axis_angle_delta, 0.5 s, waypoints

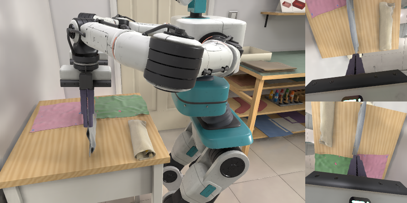R 465 34 943, 7 1 -100, 99 15 8, 2. L 434 254 942, 8 1 -100, -99 -14 -8, 2. Base. Camera 291 841 1270, -7 -91 -41, -100 8 0

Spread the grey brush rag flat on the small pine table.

right position: 0.2 -0.3 0.3; rotation: -0.56 -0.83 -0.08 0.5; gripper: 0.0
left position: 0.2 -0.3 0.3; rotation: 0.41 -0.89 0.18 0.3; gripper: 0.0
base: 0.0 0.0 0.0
